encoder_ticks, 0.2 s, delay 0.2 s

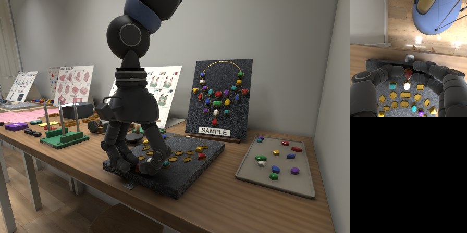R joints 1 91 -108 126 21 -34 49, -37 -536 29, 0 0 -100, 87 49 0, 18, tips 0 -21 159, 15 19 160, -15 20 160. Torso joints 946. Base. Camera -388 -424 228, 84 -50 -23, -51 -86 -1
2056,3085,821,3487,2283,1663,2600,18,0,-21,159,15,19,160,-15,20,160,946,0,0,2048

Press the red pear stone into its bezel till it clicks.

2045,3103,814,3494,2342,1711,2563,18,0,-21,159,15,19,160,-15,20,160,946,0,0,2048
